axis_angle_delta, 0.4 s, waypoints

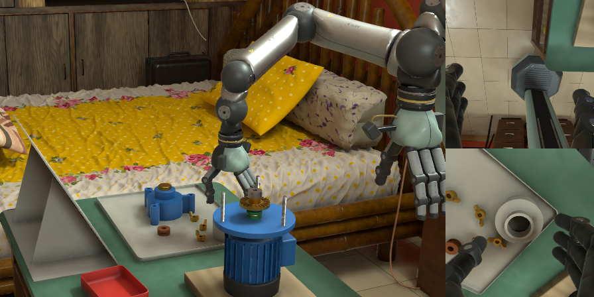R 518 -386 100, -1 -1 -100, -69 72 0, 81, tips 0 -50 145, 23 49 147, 0 49 147, -23 48 147. L 449 211 339, 0 0 -100, 0 -100 0, 126, tips 0 76 145, 23 -74 147, 0 -74 147, -23 -74 147. Base. Camera 1162 1165 781, -36 -88 -31, -93 37 2

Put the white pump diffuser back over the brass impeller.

right position: 0.0 -0.5 -1.3; rotation: 0.02 0.02 1.00 3.0; gripper: 8.2; thumb: 0.0 0.0 0.0; index: 0.0 0.0 0.0; middle: 0.0 0.0 0.0; ring: 0.0 0.1 0.0
left position: 0.0 0.1 0.0; rotation: -1.00 0.09 0.00 0.1
base: 0.0 0.0 0.0
